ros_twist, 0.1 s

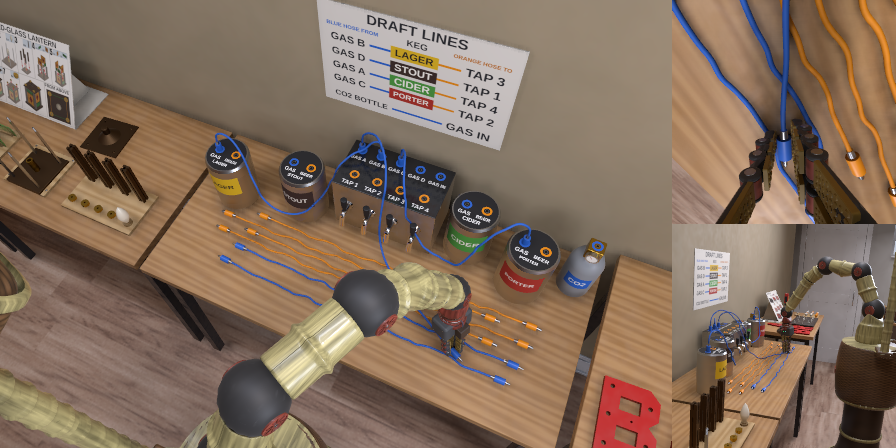R 538 -300 805, -7 -14 -99, 88 -48 0, 17. Base. Camera -8 -294 2242, 46 26 -85, 41 -91 -6

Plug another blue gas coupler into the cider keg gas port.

twist: {linear: {x: 0.025, y: 0.002, z: 0.179}, angular: {x: 0.00, y: 0.00, z: 0.00}}
gripper: {position: 0.000}
cmd_vel: {linear: {x: 0.000, y: 0.000}, angular: {z: 0.00}}
